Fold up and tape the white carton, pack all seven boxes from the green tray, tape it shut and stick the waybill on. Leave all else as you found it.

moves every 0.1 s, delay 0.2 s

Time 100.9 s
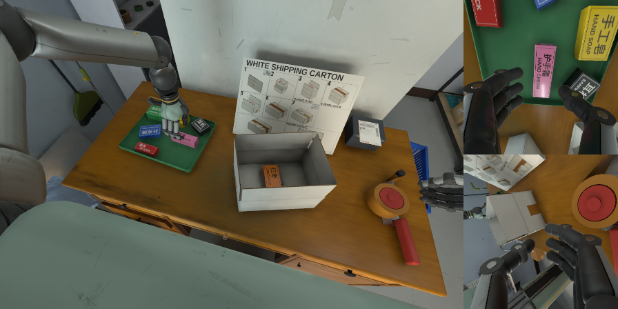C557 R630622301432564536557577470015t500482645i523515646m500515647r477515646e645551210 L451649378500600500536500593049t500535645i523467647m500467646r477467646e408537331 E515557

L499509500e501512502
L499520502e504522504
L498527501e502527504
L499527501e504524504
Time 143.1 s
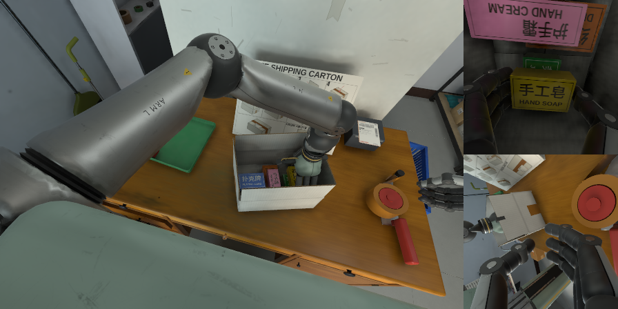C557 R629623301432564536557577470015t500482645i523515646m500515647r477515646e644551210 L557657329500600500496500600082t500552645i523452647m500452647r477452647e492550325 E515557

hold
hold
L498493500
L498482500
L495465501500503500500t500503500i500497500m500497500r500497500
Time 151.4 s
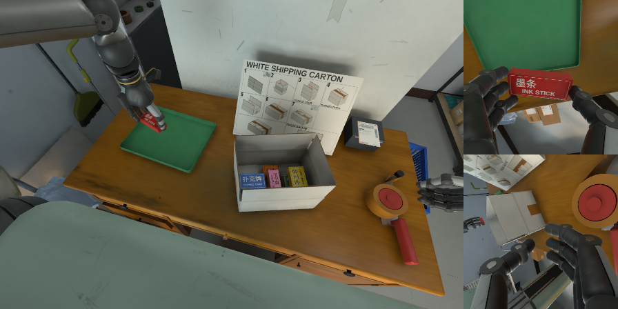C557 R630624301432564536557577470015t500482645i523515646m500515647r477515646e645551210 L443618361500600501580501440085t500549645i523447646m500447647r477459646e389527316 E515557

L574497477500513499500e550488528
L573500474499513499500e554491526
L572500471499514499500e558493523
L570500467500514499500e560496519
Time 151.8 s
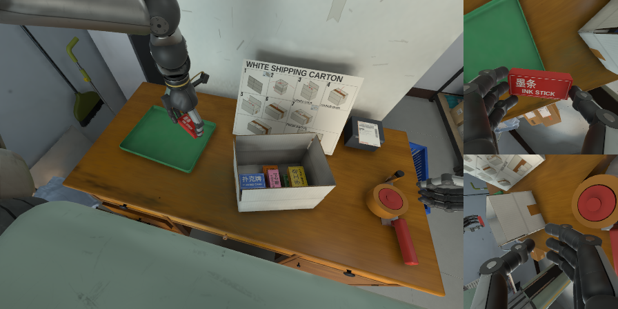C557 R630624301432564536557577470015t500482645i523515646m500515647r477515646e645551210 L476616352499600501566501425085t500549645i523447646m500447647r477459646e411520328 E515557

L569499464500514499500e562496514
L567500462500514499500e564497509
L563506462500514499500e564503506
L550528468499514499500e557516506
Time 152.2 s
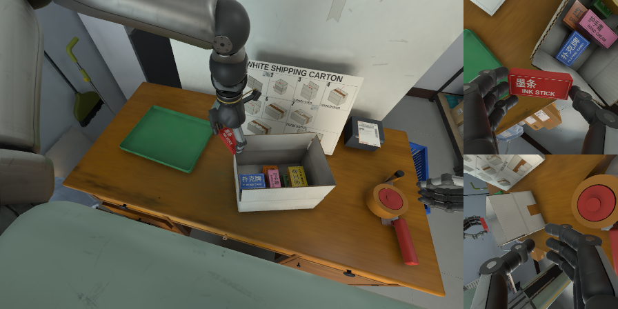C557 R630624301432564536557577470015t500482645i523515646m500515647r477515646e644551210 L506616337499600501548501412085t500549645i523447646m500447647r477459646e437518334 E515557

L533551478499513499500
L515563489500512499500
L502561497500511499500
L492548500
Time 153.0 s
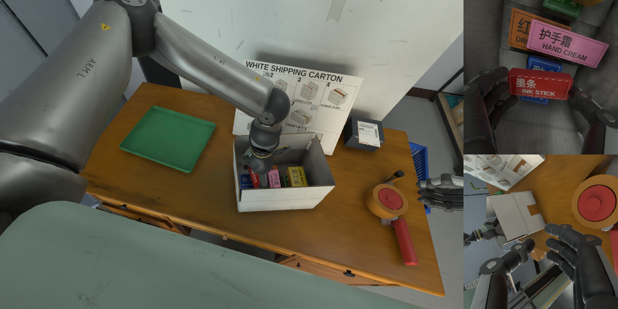C557 R629624301432564536557577470015t500482645i523515646m500515647r477515646e644551210 L520651327500600500524500403085t500549645i523447646m500447647r477459646e459538338 E515557

hold
hold
hold
Lt500492500i500505500m500506500
Lt500499500i500500501m500500501
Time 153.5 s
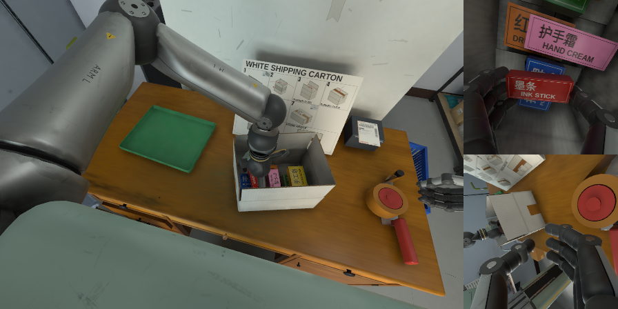C557 R629623301432564536557577470015t500482645i523515646m500515647r477515646e644551210 L520654327500600501524501403085t500549645i523448646m500447646r477459646e458542338 E515557

Lt500501500i500499500m500499500r500499500
hold
Lt500501500i500499500m500499500r500498500
Lt500501500r500498500
Lt500505500i500495500m500495500r500494500
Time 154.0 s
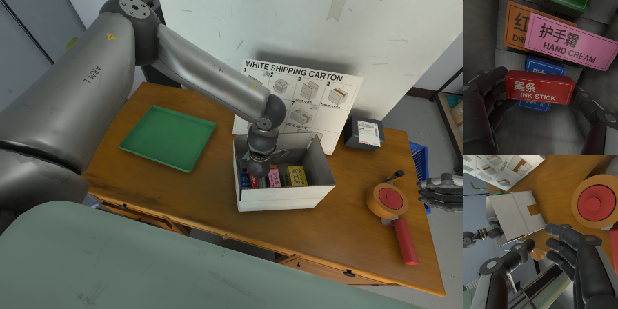C557 R629623301432564536557577470015t500482645i523515646m500515647r477515646e644551210 L520655327500600501524501403088t500551645i523446646m500445646r477458646e458543338 E515557

Lt500509500i500493500m500493500r500488500
Lt500508500i500495500m500495500r500486500
Lt500505500i500498500m500499500
Li500501500
Li500502500m500503500
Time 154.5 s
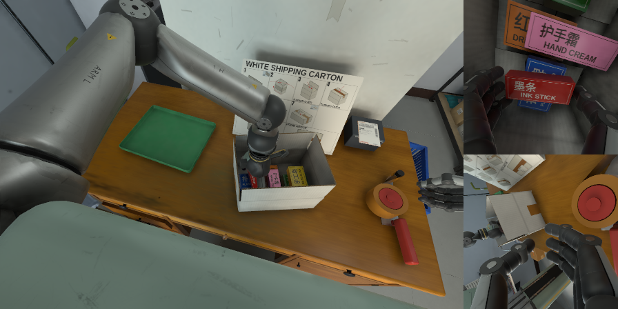C557 R629623301432564536557577470015t500482645i523515646m500515647r477515646e644551210 L520655327500600501524501403100t500558645i523440647m500439646r477448647e458543338 E515557

L499492499i500502500
L499481499
L498464500
L498448500m500501500
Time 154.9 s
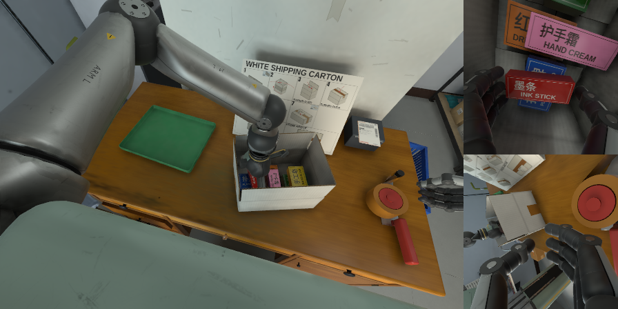C557 R629623301432564536557577470015t500482645i523515646m500515647r477515646e644551210 L520652327500600501524501403100t500559645i523442646m500441646r477443646e458540338 E515557

L499437500
L499434500
L498442500
L499457499e497465489
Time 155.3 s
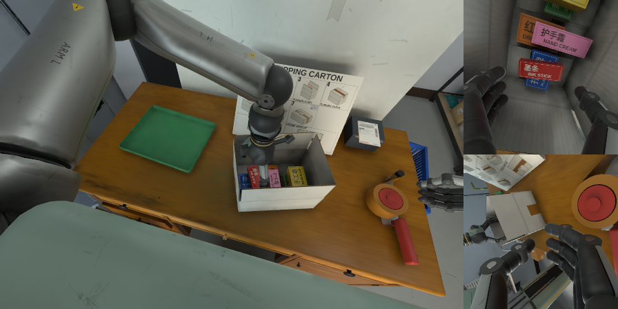C557 R629623301432564536557577470015t500482645i523515646m500515647r477515646e644551210 L520630327501600501524501403099t500560645i523442646m500442646r477443646e452525336 E515557

L499474499e502470489
L499489500
hold
hold
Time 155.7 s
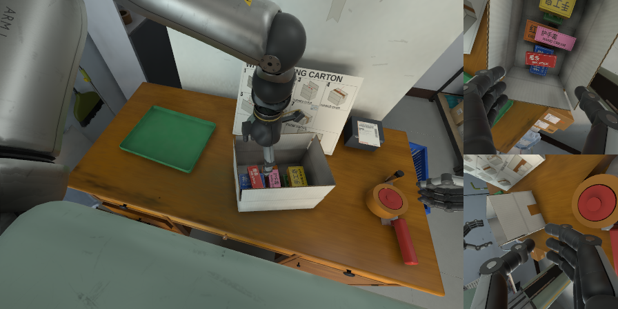C557 R629624301432564536557577470015t500482645i523515646m500515647r477515646e644551210 L520614327501600501524501403099t500560645i523442646m500442646r477443646e451514333 E515557

L498500499
R496498501497502501500t500497499i500504500m500503500r500504500 L497499501500497499500r500499500
R492498505492506504500t500494499i500507500m500507500r500507500 L496498505500491497500
R487497510485510507500t500491500i500510500m500510500r500510500 L493497511500483495500
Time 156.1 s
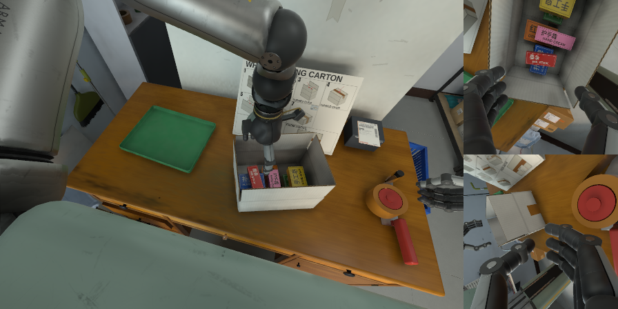C557 R629624301432564536557577470015t500482645i523515646m500515647r477515646e644551210 L520614327500600500524500403099t500560645i523442646m500442646r477443646e451514332 E515557

R482497514479514509500t500489500i500511500m500511500r500511500 L491497516499475492500
R479496517475517510500t500492500i500508500 L489496520498471490500
R478496518473518510500 L489496520497470490500
R478496518473518510500 L490496519496470490500
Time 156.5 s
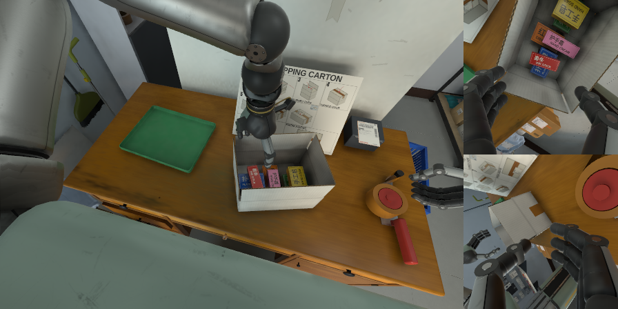C557 R625623306431565532543573447030t500476645i523523647m500524647r477523646e644552215 L518613332507600501547497412099t500560645i523442646m500442646r477442646e442516334 E515557

R479496517473518510500 L490496519494470490500
R479496517473519509500 L489496520493470490500
R478497517472519508500 L489495520493470490500e469512495
R478497518472518507500 L489496520492471490500
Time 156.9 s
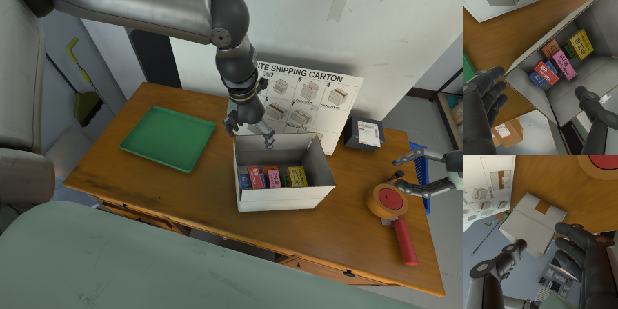C557 R616622313428565525515549414040t500471645i523528647m500528647r477528646e645554225 L514612341522598501579483441099t500560645i523442646m500442646r477442646e427523334 E515557

R478496518472518507500 L490496520491472490500
R478496518472519507500 L491497518491475491500
R478496517472519506500e494499529 L492497513493481493500
R478496517472518505500e492495531 L495498507495489496500
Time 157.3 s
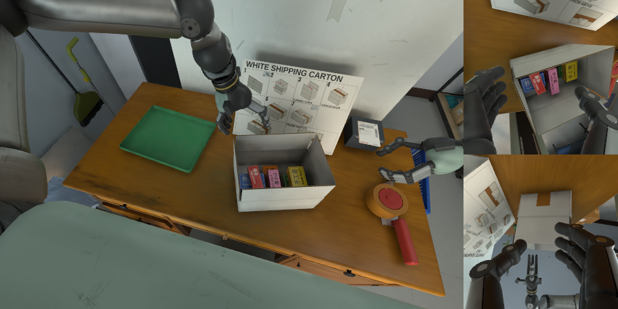C557 R608621321427566518485510402040t500471645i523528647m500528647r477528646e643557236 L510610350536593502592465483099t500560645i523442646m500442646r477442646e413528331 E515557

R479496517471518504500e490493534 L497499502498495498500
R479497517471518504500e488493533
R479496518472519503500e489494531
R478496518472519502500e488493531
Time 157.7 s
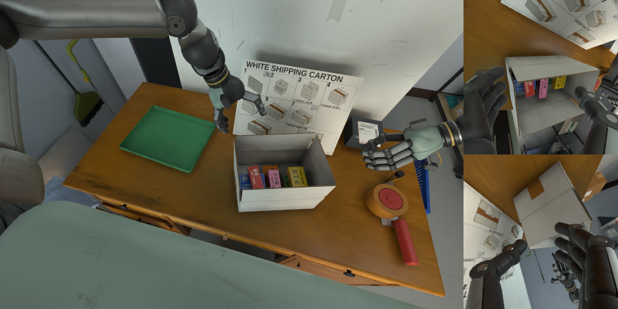C557 R599620329425566510459467415040t500471645i523528647m500528647r477528646e640556248 L509609354542591502591458504099t500560645i523442646m500442646r477442646e408532330 E515557

R478497517471518502500e484490533
R478496517471518502500e482490533
R479496517472518501500e482492532
R481497515475516500500e481494529
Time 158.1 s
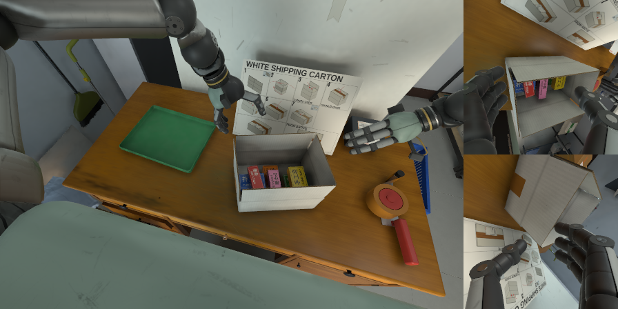C557 R590618337424565503442435451040t500471645i523528647m500528647r477528646e635552261 L508609354542591502591458504099t500560645i523442646m500442646r477442646e408532329 E515557

R486497511481513500500e485496521
R491498506488508500500
R496498501495503500500
hold
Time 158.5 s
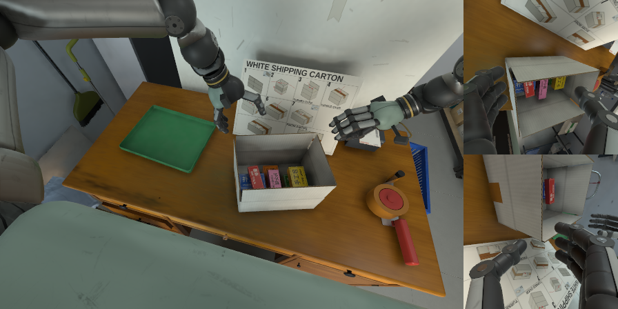C557 R582617344423564497436423495040t500471645i523528647m500528647r477528646e628549272 L509609354542591502591458504099t500560645i523442646m500442646r477442646e408532329 E515557

hold
hold
B496499500
B483496501
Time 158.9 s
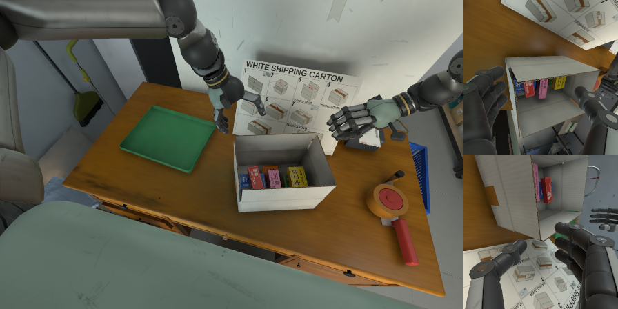C557 R581617345423564496436423497040t500471645i523528647m500528647r477528646e628549273 L508609354542591502591458504099t500560645i523442646m500442646r477442646e408532329 E515557

R499499497 B468493501
B458490501
B458490501
B465492501
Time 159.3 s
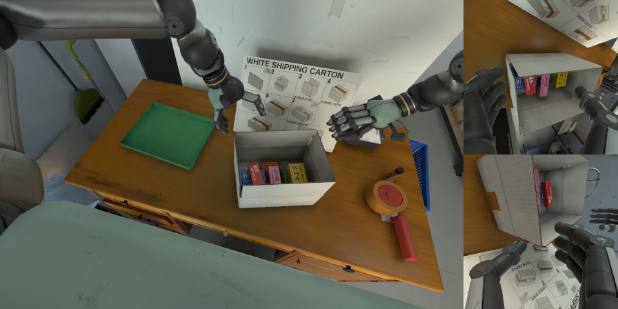C558 R581618343423564496436423498040t500471645i523528647m500528647r477528646e628549269 L508610352542591501591458505099t500560645i523442646m500442646r477442646e408531326 E515557

B481496501
hold
hold
hold
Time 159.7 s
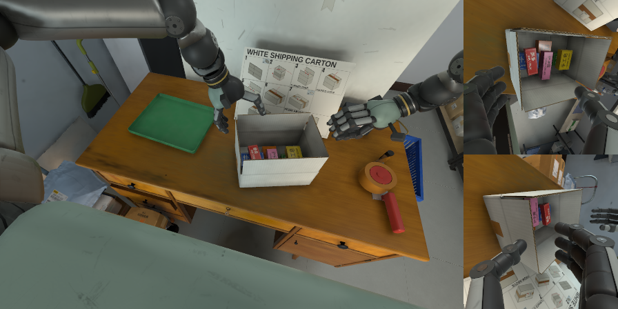C557 R582617346423564497436423496040t500471645i523528647m500528647r477528646e627549277 L509608355542591503591458504099t500560645i523442646m500442646r477442646e408532333 E515557

hold
hold
hold
hold
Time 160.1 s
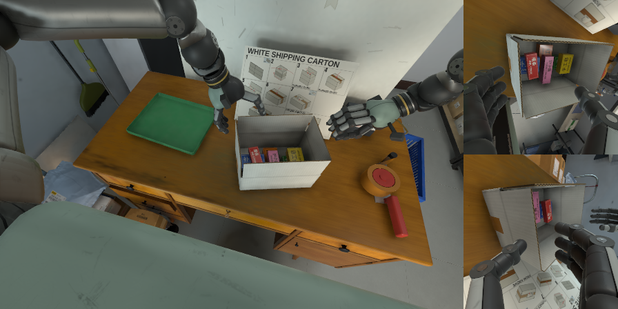C558 R581617344423564496436423497040t500471645i523528647m500528647r477528646e628549272 L508609353542591502591458504099t500560645i523442646m500442646r477442646e408531328 E515557

hold
hold
R493507498 L500507499
R487514496 L500516497
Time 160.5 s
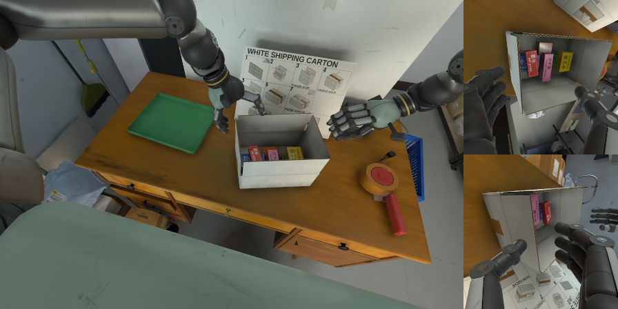C557 R581617345423564496436423497040t500471645i523528647m500528647r477528646e627549274 L509609354542591502591458504099t500560645i523442646m500442646r477442646e408532330 E515557

R484517496 L501526498
R485516497500501500500 L503531499
R491510498 L507526500500500499500
R495503498 L512516500
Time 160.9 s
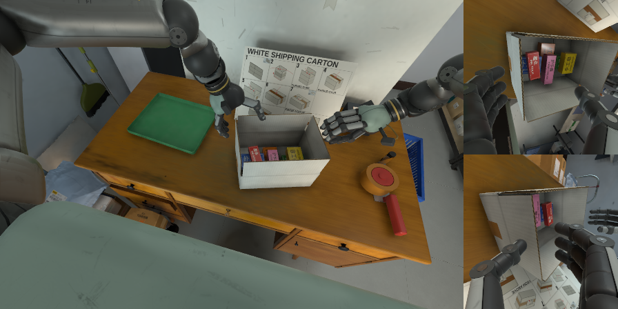C557 R576624344423564496436423497040t500471645i523528647m500528647r477528646e628554273 L509618354542591502591458504099t500560645i523442646m500442646r477442646e410537331 E515557

R487500498 L516506499
R478501497 L518500499500500500500
R477503497 L519499500500500501500
R479505498 L520501500500500503500
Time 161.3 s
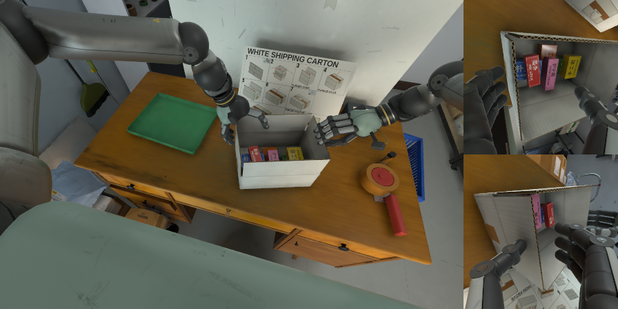C557 R573626344423564497436423498040t500470645i523528647m500528647r477528646e628556272 L514624354542591502590458504099t500560645i523442646m500442646r477442646e414540333 E515557

R479509498 L523504500500500504500
R479513498 L526508500500500506500m500501501
R482516498 L527514500500500509500i500504501
R485517499t500500501 L527519499500501511500m500503501r500502501e559498505
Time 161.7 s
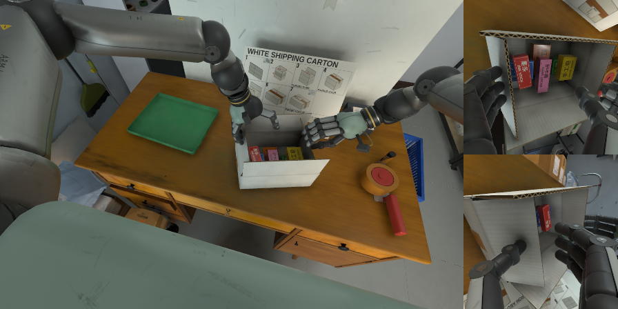C557 R564629343424565497435424498040t500470645i523528647m500528647r477528646e627560272 L524626355537593501593463504102t500560645i523439646m500440646r477440646e430539337 E515557

R489517499t500500501 L524523499499500512500i500506501m500504501r500503501
R492517499 L520524499499500513500m500505501
R495516499 L515525499500500514500i500507502r500504501
R497514499 L511526499500500513500i500507502m500505501
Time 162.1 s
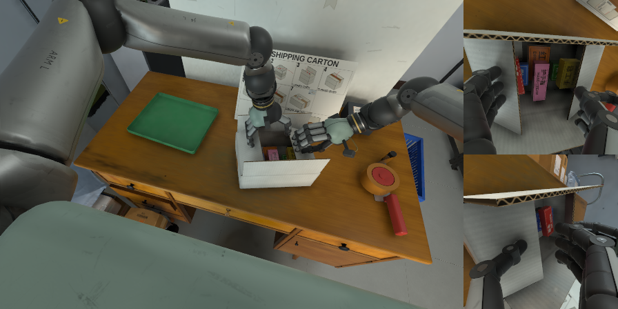C557 R559634343424564497436424498039t500471645i523528647m500528647r477528646e626563273 L533633355522597501597478504102t500559645i523439646m500439646r477440646e448538339 E515557

R498509499t500497501 L507522499500500510500m500505501
R499504499499501500500t500500501i500498500m500498500r500499500 L504518498500500507500i500506501
R504497499495504500500t500503500i500495500m500495500r500495500 L501510499500500503500m500503500r500499500
R511489499490508499500t500504500e501491501
